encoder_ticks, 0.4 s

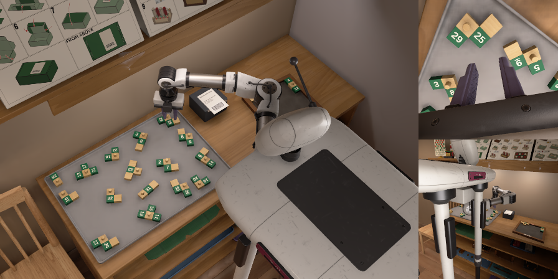R joints 51 100 -88 99 -79 91 93, 756 -13 95, -1 0 -100, -71 -70 0, 31. Torso joints 562. Base. Camera -222 616 1593, 44 -37 -82, -62 -78 3
2632,3186,1051,3171,1144,3084,3105,31,562,0,0,2048

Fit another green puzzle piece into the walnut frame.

2495,3167,1026,3110,1122,3073,3207,31,562,0,0,2048
